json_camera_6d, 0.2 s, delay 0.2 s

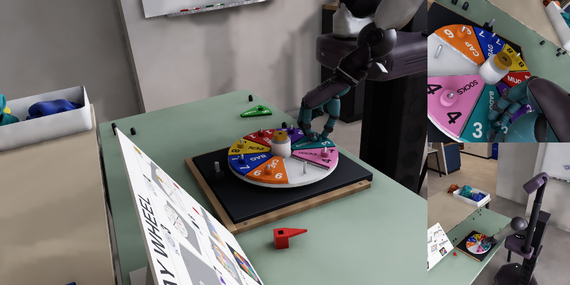R 249 -19 825, 9 89 44, -99 6 9, 9, tips 15 36 124, 24 60 125, 6 60 125, -10 43 56, -22 42 51. Base. Camera 448, -12 -89 -45
{"arm": {"position": [0.249, -0.019, 0.825], "rotation": [-0.057, 0.448, -0.892, -0.994, 0.058, 0.093], "gripper": 0.009, "thumb": [0.015, 0.036, 0.124], "index": [0.024, 0.060, 0.125], "middle": [0.006, 0.060, 0.125], "ring": [-0.010, 0.043, 0.056], "little": [-0.022, 0.042, 0.051]}, "base": [0.000, 0.000, 0.000]}

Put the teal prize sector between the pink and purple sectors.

{"arm": {"position": [0.250, -0.020, 0.825], "rotation": [-0.057, 0.449, -0.892, -0.994, 0.058, 0.092], "gripper": 0.027, "thumb": [0.015, 0.024, 0.124], "index": [0.024, 0.071, 0.125], "middle": [0.006, 0.070, 0.125], "ring": [-0.010, 0.041, 0.058], "little": [-0.022, 0.041, 0.052]}, "base": [0.000, 0.000, 0.000]}
